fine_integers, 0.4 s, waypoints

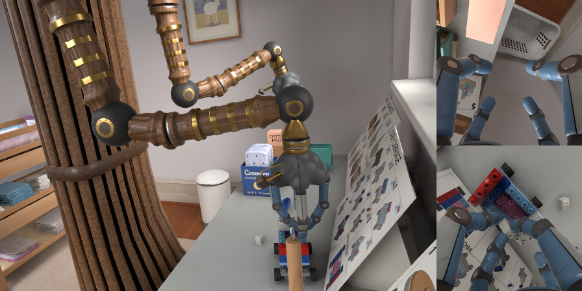R 628 -156 108, 0 0 -100, -23 97 0, 99, tips 0 -34 179, 15 0 180, 0 84 179, -15 0 180. L 498 603 219, 25 24 -94, -90 42 -13, 80, tips 0 50 179, 50 0 179, 0 -50 179, -50 0 179. Camera 752 -835 526, -40 87 -29, 92 38 -13
62819,-15618,10836,-3609,31179,37,9930,0,-3449,17894,1503,2,18012,-8,8440,17892,-1519,8,18004,49800,60277,21852,-15226,23434,934,7963,0,4961,17858,4969,0,17868,0,-4962,17888,-4968,2,17890

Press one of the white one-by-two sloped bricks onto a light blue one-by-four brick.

62799,-15504,10112,-3459,31121,23,9917,0,-3439,17914,326,2,17411,-9,8459,17884,-357,8,17419,49768,60270,21816,-15186,23430,888,7974,0,4968,17857,4978,0,17862,0,-4927,17880,-4933,2,17881
